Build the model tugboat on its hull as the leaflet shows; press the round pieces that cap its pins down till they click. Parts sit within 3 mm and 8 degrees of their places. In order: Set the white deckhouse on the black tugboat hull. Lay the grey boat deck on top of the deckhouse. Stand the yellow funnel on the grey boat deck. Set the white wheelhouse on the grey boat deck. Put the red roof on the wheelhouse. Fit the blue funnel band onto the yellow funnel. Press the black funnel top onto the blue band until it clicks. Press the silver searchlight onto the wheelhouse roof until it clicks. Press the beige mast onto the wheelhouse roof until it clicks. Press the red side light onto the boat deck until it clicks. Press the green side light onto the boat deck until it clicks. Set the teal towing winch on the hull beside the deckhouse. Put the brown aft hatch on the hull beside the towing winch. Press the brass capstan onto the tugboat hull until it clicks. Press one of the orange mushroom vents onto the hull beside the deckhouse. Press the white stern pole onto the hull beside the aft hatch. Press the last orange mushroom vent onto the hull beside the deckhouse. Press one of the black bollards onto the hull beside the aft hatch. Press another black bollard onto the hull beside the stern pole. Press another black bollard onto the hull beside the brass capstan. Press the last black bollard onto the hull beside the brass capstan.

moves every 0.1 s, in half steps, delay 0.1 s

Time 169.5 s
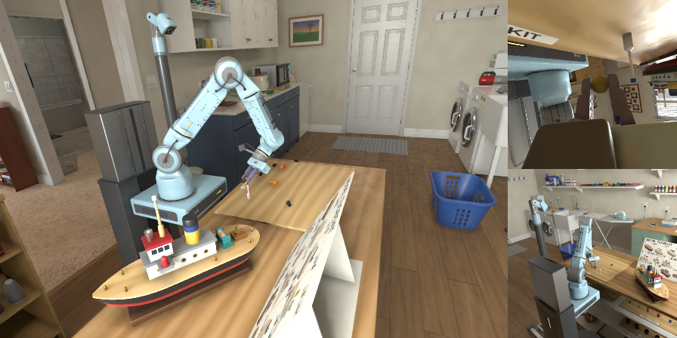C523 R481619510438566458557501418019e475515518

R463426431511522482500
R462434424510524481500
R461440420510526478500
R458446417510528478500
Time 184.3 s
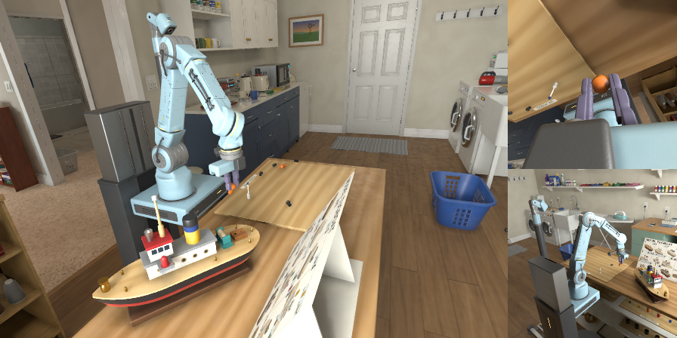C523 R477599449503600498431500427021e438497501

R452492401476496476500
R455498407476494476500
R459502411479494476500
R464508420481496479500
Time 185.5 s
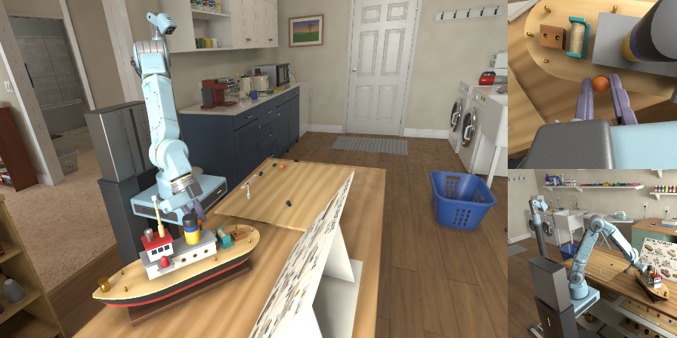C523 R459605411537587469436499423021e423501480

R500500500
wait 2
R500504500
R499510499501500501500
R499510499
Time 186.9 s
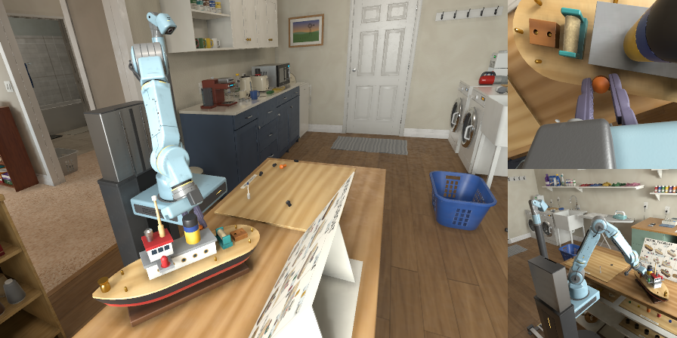C523 R459610411537588469436499423021e423503476

R504528496
R506528498504500502500
hold
hold
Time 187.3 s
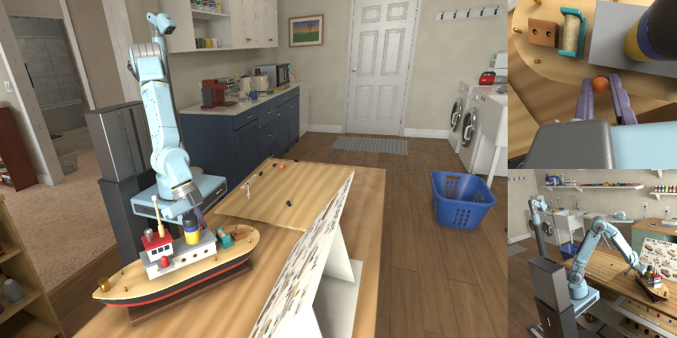C523 R459610411537587468436499423021e422503475

R504516499503500500500
R501504501500500500500
R501500501
R501496501500500500500
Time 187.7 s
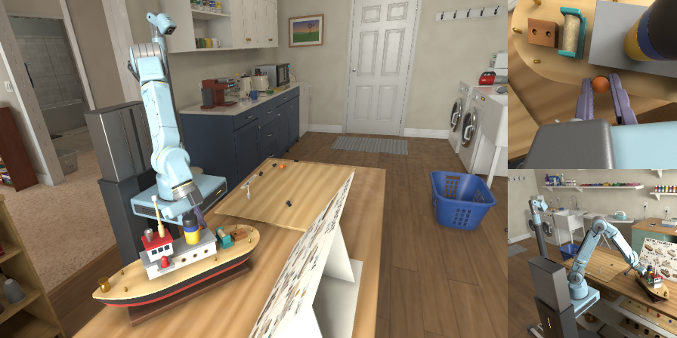C523 R459610411536587468436498423021e422503476

R501494501
hold
hold
R501494501500500500510
hold
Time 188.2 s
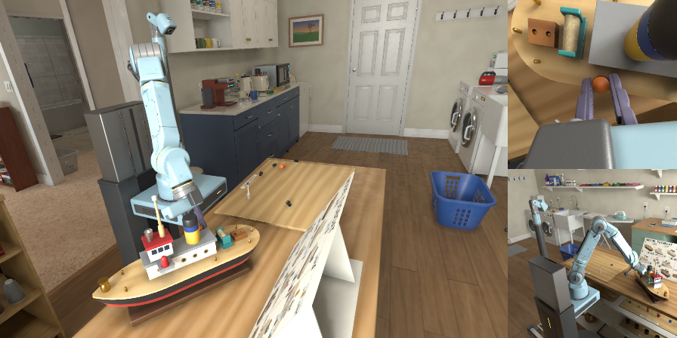C523 R459610411536587468436498423021e422502476

hold
hold
R499496501
R498488504
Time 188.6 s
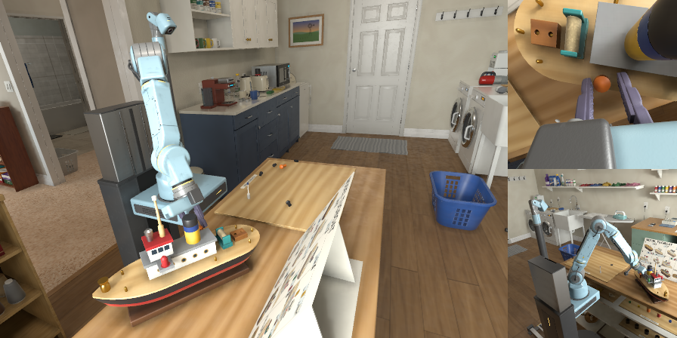C523 R459610411536587468436498423031e422502477

R498474510
R499462517501500501500
R505458536504498504500
R516462558509496510500
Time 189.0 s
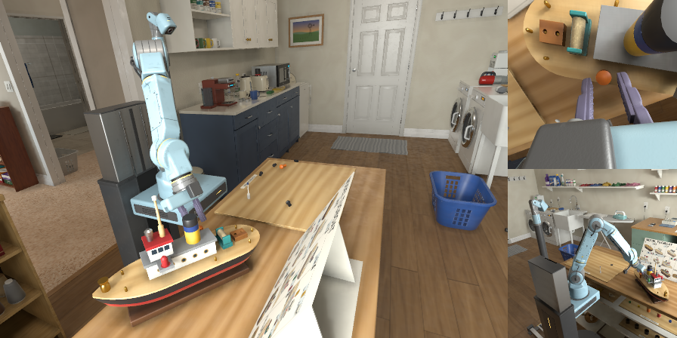C523 R458604413536588468436498423031e423500482

R527470578513494515500
R533478591513492518500
R535486597514490519497
R539492601517490522500
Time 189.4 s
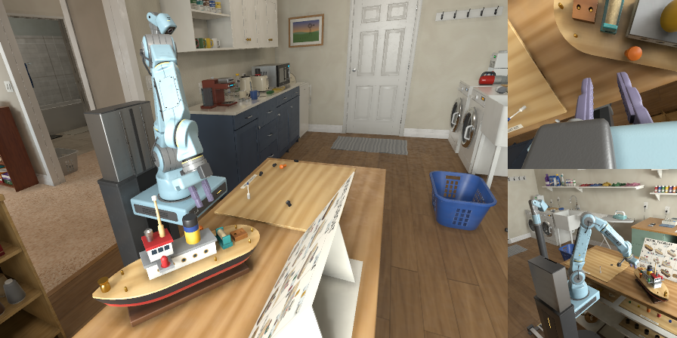C523 R463597429529593477439499420031e425495497

R541498603517492522500
R539504604514492522500
R539508604516490524500
R541512603517490522500
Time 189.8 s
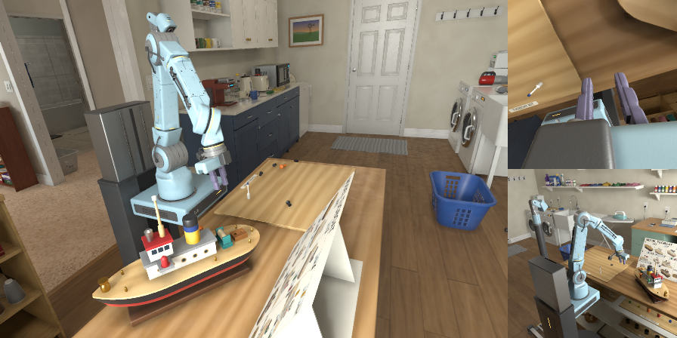C523 R472596451514598489445498417028e426494506

R541518603514492522500
R539522601514492522500
R539526601514490522500
R539532599514490522500
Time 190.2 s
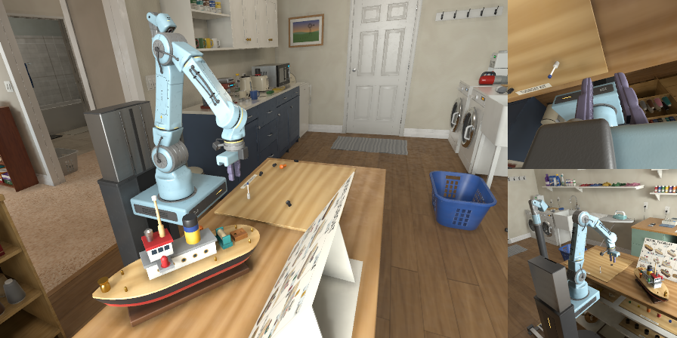C523 R481600473497600500451499413028e432495509

R534536593513492521500
R529540581510494518500
R522540564508494515500
R516538545506496510500
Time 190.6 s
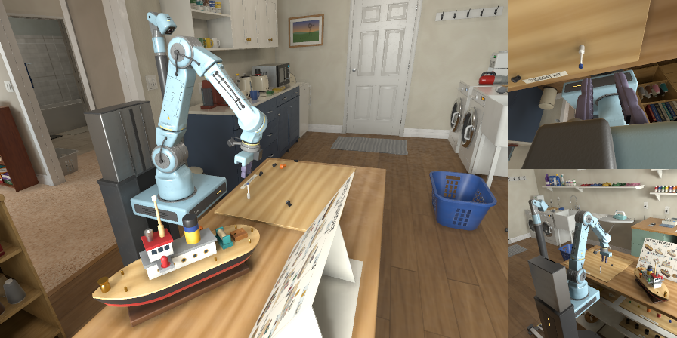C523 R488607493482598508456499410028e445498510

R508534527505498506500
R501526513
R498516504
R499508501
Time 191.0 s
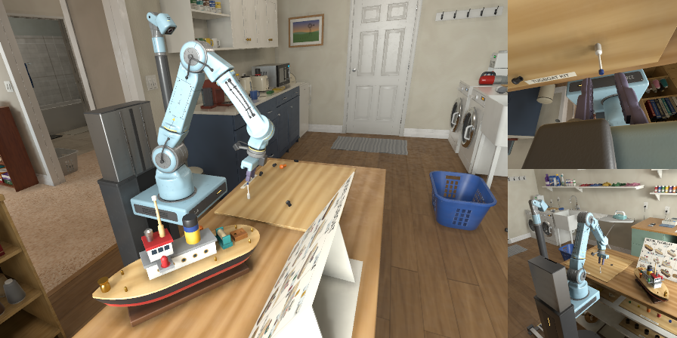C523 R490614499476597511458500409028e453502510

hold
hold
R499508499
R497518497
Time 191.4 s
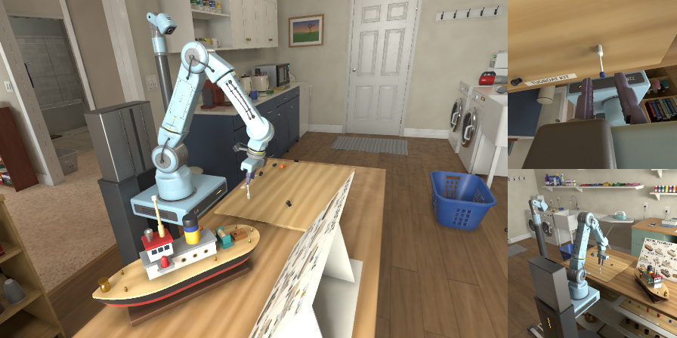C523 R490616500476597511458500409028e454502510

R495530497
R495538497
R493546498
R493548501
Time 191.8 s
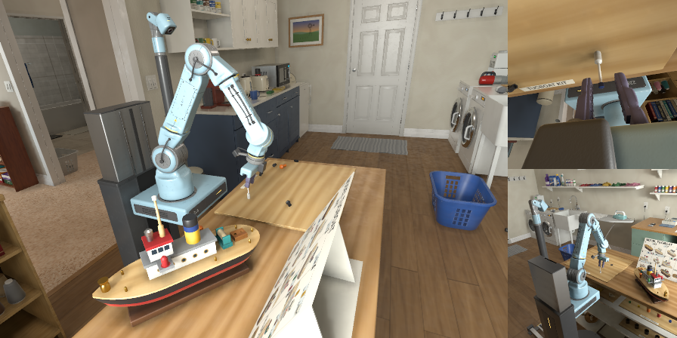C523 R489621499476597511458500409028e458504508

R493546501
R493540498
R496530498499500501500
R497518497
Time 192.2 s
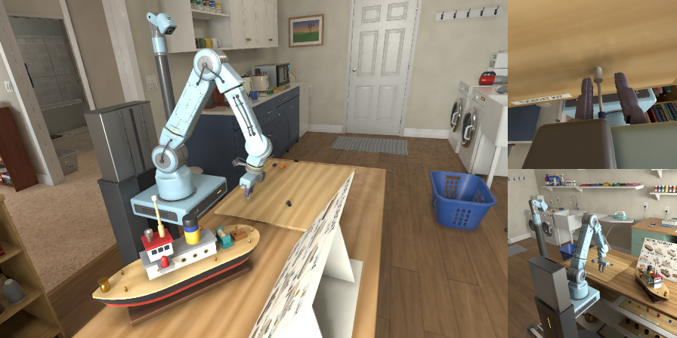C523 R487631499476597511458500409028e465509506

R499508499
hold
hold
R500500500500500500472
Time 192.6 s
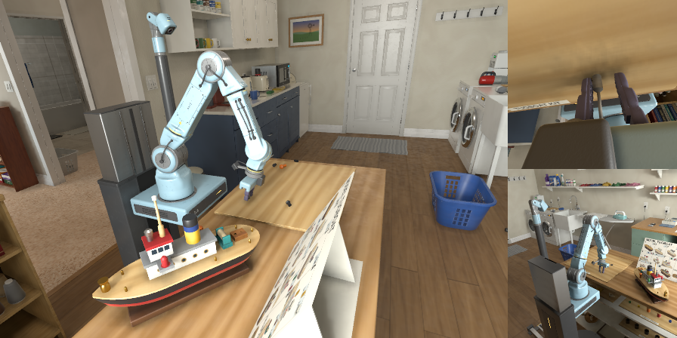C523 R487634499476596510458499409028e467510505

hold
hold
hold
hold
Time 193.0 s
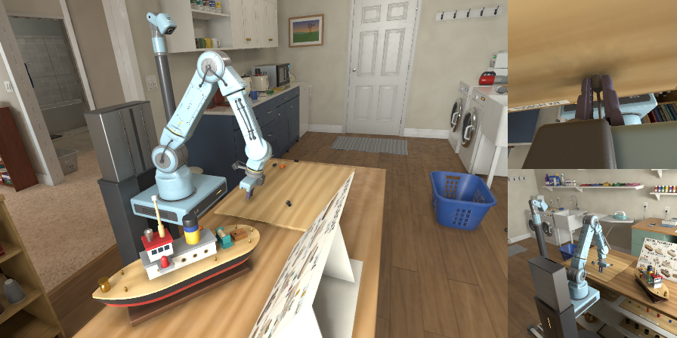C523 R487634499476596510458499409012e467510505

hold
hold
hold
R500490500
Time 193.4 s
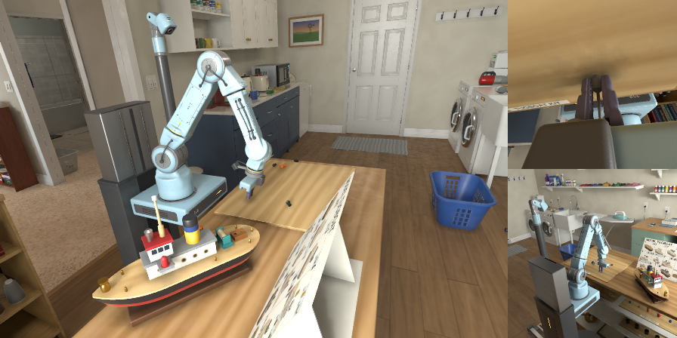C523 R487634499476596510458499409011e467510505

R500480500500498500500
R499468490500496500500
R501460477500492500500
R502450460500486500500
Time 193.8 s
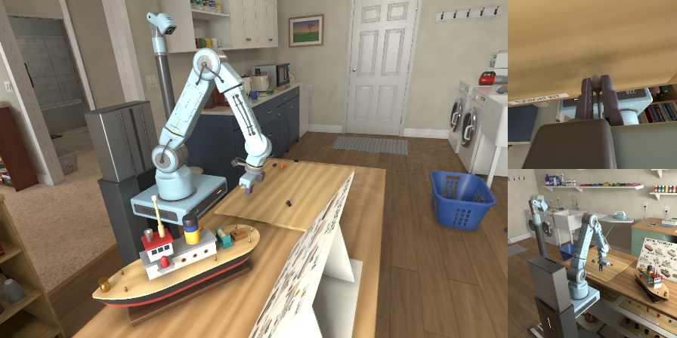C523 R487629497476597510460499408011e464508506

R502446448500482500500
R503444431500476500500
R503444419500470500500
R504448411500466500500
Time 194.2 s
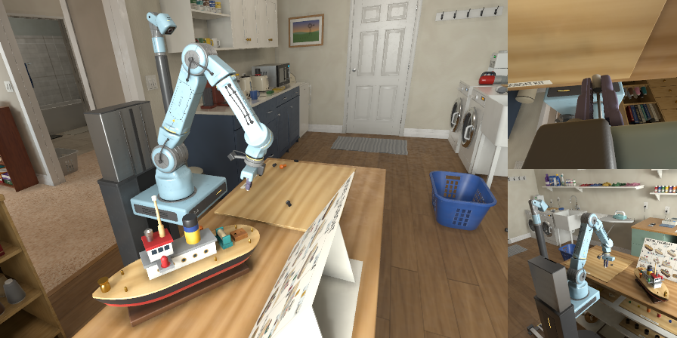C523 R488617484475597506475500403011e455504504

R504454405499466501500
R506460401499466501500
R506464404500464500500
R504470403500464500500
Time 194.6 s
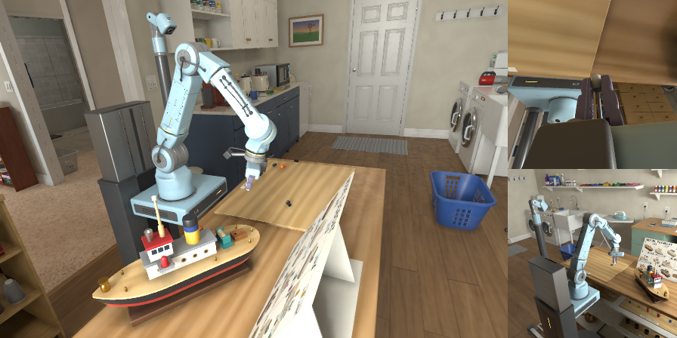C523 R489607464474596500501500400011e451503499

R506476401499464501500
R506484401499464501500
R504490403500464500500
R506496401500464500500
